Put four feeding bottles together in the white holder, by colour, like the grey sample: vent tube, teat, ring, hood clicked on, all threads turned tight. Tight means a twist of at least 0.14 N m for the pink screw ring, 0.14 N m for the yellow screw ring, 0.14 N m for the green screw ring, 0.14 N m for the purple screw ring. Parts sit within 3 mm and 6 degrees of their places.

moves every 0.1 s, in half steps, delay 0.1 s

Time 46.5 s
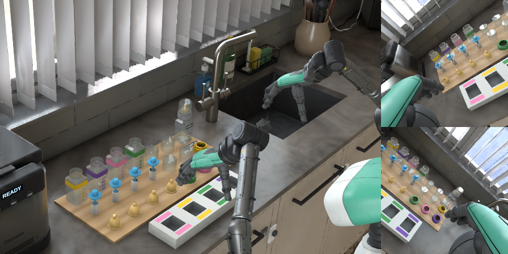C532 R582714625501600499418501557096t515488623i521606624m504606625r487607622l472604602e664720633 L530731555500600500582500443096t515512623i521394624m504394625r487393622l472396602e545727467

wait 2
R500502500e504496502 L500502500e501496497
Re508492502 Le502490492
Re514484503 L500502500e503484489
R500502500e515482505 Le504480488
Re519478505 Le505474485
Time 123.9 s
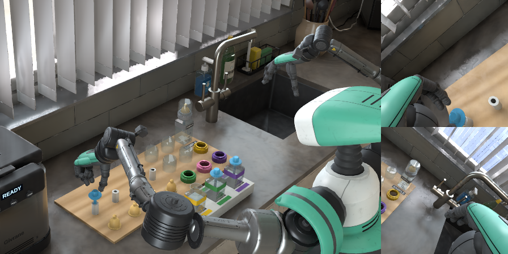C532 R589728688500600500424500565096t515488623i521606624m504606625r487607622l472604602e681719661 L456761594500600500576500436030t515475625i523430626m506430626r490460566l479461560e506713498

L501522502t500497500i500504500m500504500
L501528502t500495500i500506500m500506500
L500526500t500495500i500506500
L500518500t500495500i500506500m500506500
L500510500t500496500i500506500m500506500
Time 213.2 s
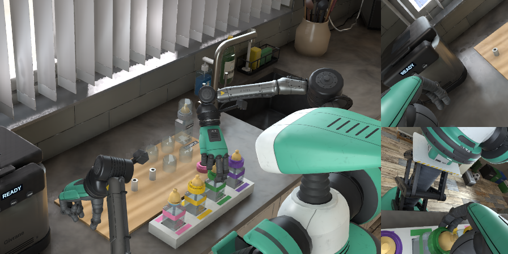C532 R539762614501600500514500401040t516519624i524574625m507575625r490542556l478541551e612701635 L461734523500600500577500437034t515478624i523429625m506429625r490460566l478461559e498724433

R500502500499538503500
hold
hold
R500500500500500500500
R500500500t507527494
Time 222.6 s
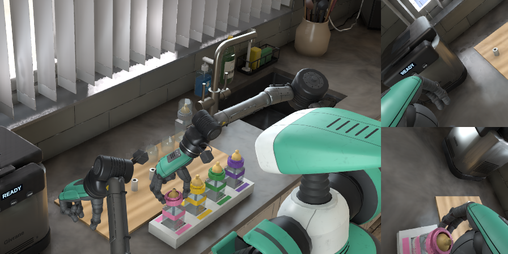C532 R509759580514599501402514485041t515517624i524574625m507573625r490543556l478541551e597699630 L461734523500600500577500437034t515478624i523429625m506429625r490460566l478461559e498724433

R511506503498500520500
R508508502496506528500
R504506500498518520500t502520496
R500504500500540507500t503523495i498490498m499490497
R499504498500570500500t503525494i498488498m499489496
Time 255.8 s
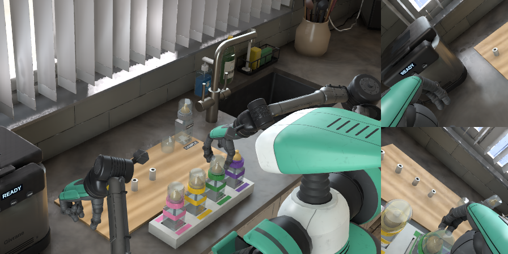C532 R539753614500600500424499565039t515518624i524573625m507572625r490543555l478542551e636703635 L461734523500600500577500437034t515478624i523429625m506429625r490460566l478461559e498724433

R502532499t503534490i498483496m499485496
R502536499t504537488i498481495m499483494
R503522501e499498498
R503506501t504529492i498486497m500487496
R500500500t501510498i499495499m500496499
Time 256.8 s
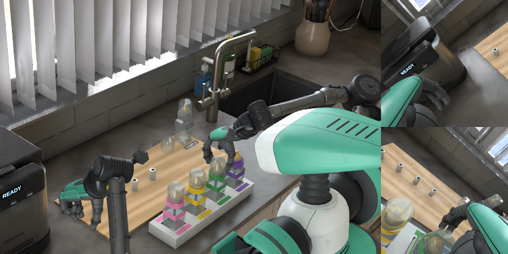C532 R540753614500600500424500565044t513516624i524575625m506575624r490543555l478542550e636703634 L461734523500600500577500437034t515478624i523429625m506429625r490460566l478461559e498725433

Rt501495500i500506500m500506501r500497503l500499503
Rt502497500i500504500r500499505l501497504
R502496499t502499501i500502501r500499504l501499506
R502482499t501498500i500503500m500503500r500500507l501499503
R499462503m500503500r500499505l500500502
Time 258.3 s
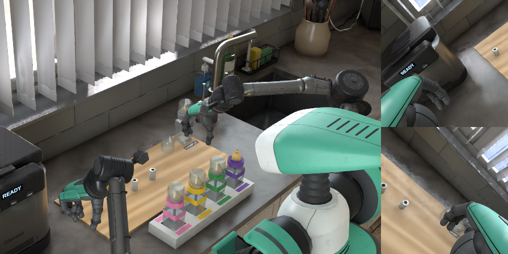C532 R524750643507600507424501565060t515509624i524584625m506584625r490540566l479539559e625701635 L461734523500600500577500437034t515478624i523429625m506429625r490460566l478461559e498724433

R451538589508500498500
R451538589508500498500
R453538588507500496500
R452538586509500495500
R455544579508500498500
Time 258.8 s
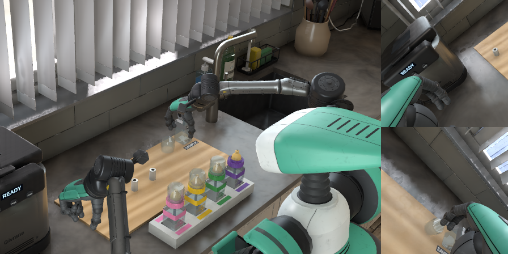C532 R512760666511599512424501564060t515509624i524584625m506584625r490540566l479539560e610705636 L461734523500600500577500437034t515478624i523429625m506429625r490460566l478461559e498724433

R460548569508500498500
R476548545
R489540521
R499524506
R500508500
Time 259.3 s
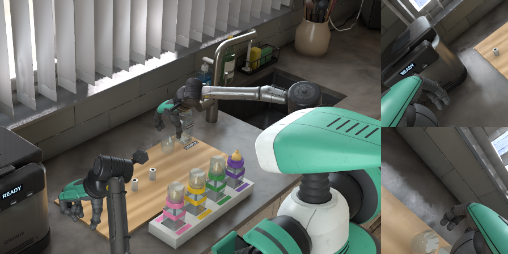C532 R504771680514598516424500565060t515509624i524584625m506584625r490540566l479539560e598712635 L460734523500600500577500437034t515478624i523429625m506429625r490460566l478461559e498724433

hold
hold
R498516501
R498532501t500503500i500496500m500497500
R498542501t500505500i500494500m500495500e494508499
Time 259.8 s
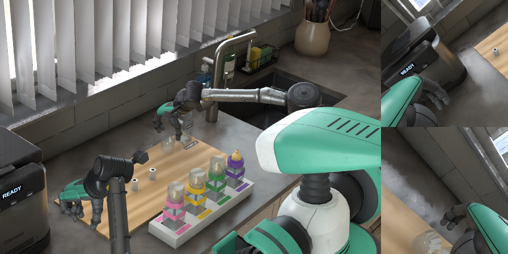C532 R503773681513598516424500565060t515509624i524584625m506584625r490540566l479539560e597713635 L461734522500600500577500437034t515478624i523429625m506429625r490460566l478461559e498724433

R499536498t500505500
R499524498t500505500i500495500m500495500
R502512499t500504500i500495500m500495500
Rt500504500i500495500m500495500
Rt500504500i500496500m500495500
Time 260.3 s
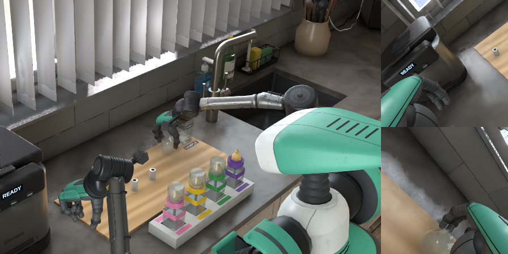C532 R503781680513598516424500565046t515515624i524576625m506577625r490540566l479539560e596715635 L460734523500600500577500437034t515478624i523429625m506429625r490460566l478461559e498724433

R500500500t500499500i499501500m500495500
Rt500501500i499500500m500499500
Rt501515498i499494499m500495498r500500499l500500499
Rt503530493i499486498m500489496r500500497l500500497
R502498499t504538488i499482496m499483494
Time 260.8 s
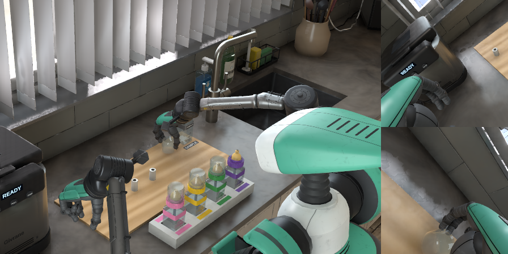C532 R503781680513598516424500565043t515516624i523574625m506574625r490540566l479539559e596715635 L461734523500600500577500437034t515478624i523429625m506429625r490460566l478461559e498724433

R513490490t503535489i498482496r500500497
R524478478t503535489i498480495m499481494r500500497l501501498
R541464460i498480495l501501498
R555452448r500500497l501501498
R563444438t503535488r500500497l500500498
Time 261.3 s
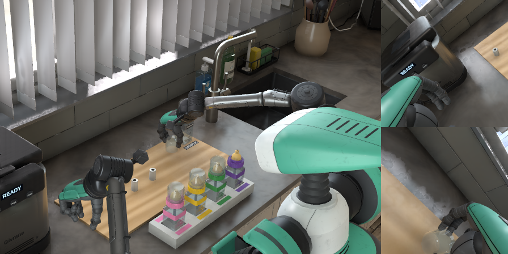C532 R508777676513598516424500565036t515520624i524572625m506571625r490540561l479540555e602712636 L460734523500600500577500437034t515478624i523429625m506429625r490460566l478461559e498724433

R566442436
R566442436r500501497l500500498
R566442436
R565442434
R566442436r499501499l500501499e562486490
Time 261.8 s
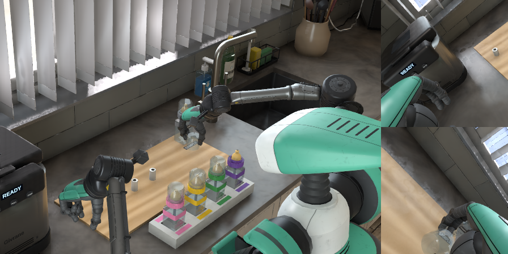C532 R526761658513598517424499564036t515520624i524571625m506571625r490541557l479540552e626705637 L461734523501600500577500437034t515478624i523429625m506429625r490460566l478461559e498724433

R566442436e561488488
R566442436e558494488
R566442436t502535488r500501499l500501499e555498487
R566444436
R564448437
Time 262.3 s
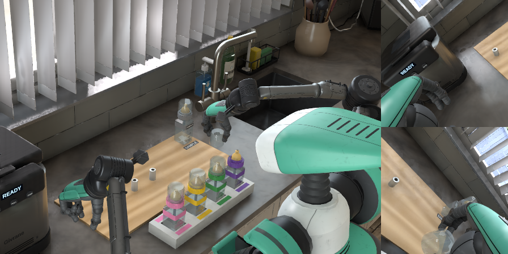C532 R541748643512598517423499564036t515520624i524571625m506571625r490542557l478541552e639704634 L461734522501600500577500437034t515478624i523429625m506429625r490460566l478461559e498724433

R559460440e536516494
R542488458e523520500
R522516479
R506520494
hold
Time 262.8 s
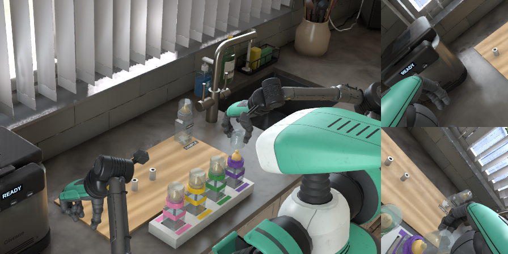C532 R554742631513598517423499564036t515520624i524571625m506571625r490542556l478542551e647708633 L461734522500600500577500437034t515478624i523429625m506429625r490460566l478461559e498724433

R500500500
hold
hold
hold
R500514500
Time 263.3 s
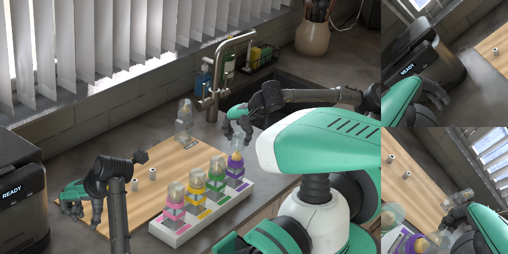C532 R554743631513598516423500564036t515520624i524571625m506571625r490542556l478542551e647708633 L461734522500600500577500437034t515478624i523429625m506429625r490460566l478461559e498724433

R502530499
R502540499
R500540500
R500536500
R500528500
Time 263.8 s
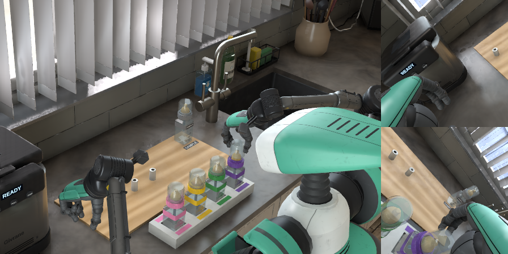C532 R554750631513598516423500564037t514520624i524572625m506572625r490542556l478542551e648711634 L461734523500600500577500437034t515478624i523429625m506429625r490460566l478461559e498724433

R499524498
R501532497
R502538499t505538488m500484494r500501500
R503534501
R503520501
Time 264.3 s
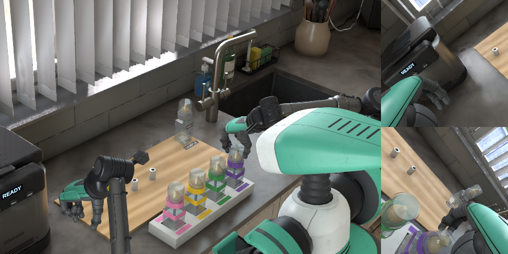C532 R553754631512598518424498565039t512518624i524572625m505572624r490543556l478542551e648713634 L461734522500600500577500437034t515478624i523429625m506429625r490460566l478461559e498724433

R504506502t505529493i498486497m500487497
R504500502t501510498i499495499m500495499
R503498501t499500500i500501500m499500500
R502498499t499499500m500501500
R502496499t499499500i500501500m500502500
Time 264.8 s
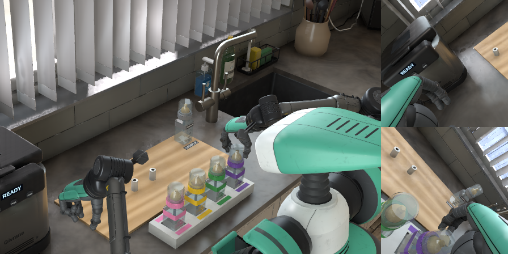C532 R554754631513598516424500564041t512517624i524573625m505573624r490543556l478542551e648713634 L460734523500600500577500437034t515478624i523429625m506429625r490460566l478461559e498724433

Rt500499500i500502500m500502500
Rt500495499i500505500m500506500r500499501l500499501
Rt502494500i500509500m501508501r500500503
Rt502497500i500506500m501506500r500499505l501498505
R502496499t502500500m501502500r500497505l500499503
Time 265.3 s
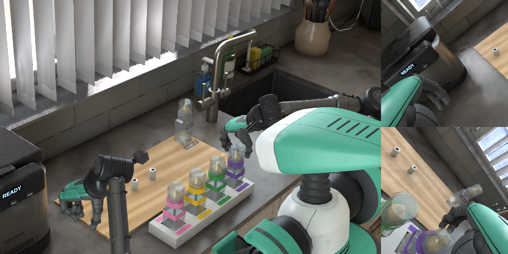C532 R554753631513598516423500564052t512512624i524579625m505579625r490542557l478541552e648712634 L461734523500600500577500437034t515478624i523429625m506429625r490460566l478461559e498724433

R502480496498498501500t502498500i500504500m500504500r500498506l501498506
R504462491498496501500r500500503
R509442480493490504500r500501503l501499504e513490490
R513430468490484506500r500500502e523494488
R518422461487480510500e528502488
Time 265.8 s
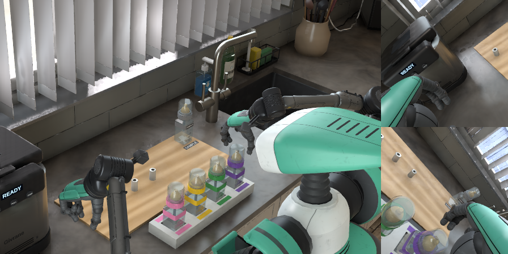C532 R555747629512598514421500562061t515509624i524585625m506585625r490541564l479539558e649711633 L461734523500600500577500437034t515478624i523429625m506429625r490460566l478461559e498724433

R519420458486478508500e522506494
R519422458485480509500
R515428460485480507500
R512442469489484505500
R508460479490490504500e497500502
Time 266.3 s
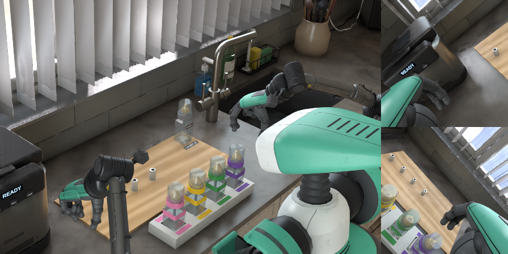C532 R559727618502600504411500547062t515508624i524585625m506585625r490541566l479539559e654711631 L461734523500600500577500437034t515478624i523429625m506429625r490460566l478461559e498724433

R503480489
R501494497498498501500
hold
hold
hold
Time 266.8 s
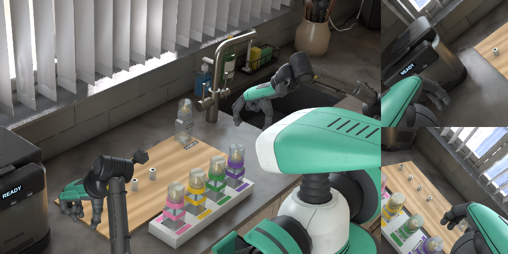C532 R559721615500600500409500542062t515508624i524585625m506585625r490541566l479539559e653711631 L461734523500600500577500437034t515478624i523429625m506429625r490460566l478461559e498724433

hold
hold
hold
hold
hold
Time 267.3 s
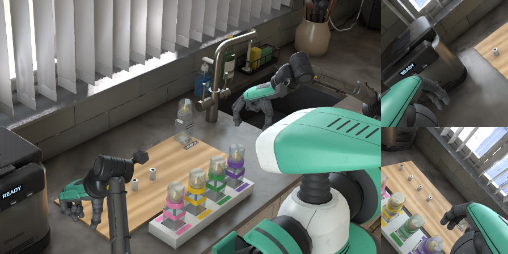C532 R559721615500600500409500542062t515508624i524585625m506585625r490541566l479539559e653711631 L461734523500600500577500437034t515478624i523429625m506429625r490460566l478461559e498724433

hold
hold
hold
hold
hold
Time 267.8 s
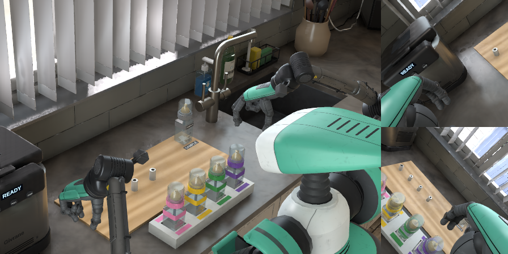C532 R559721615500600500409500542062t515508624i524585625m506585625r490541566l479539559e653711631 L461734523500600500577500437034t515478624i523429625m506429625r490460566l478461559e498724433

done
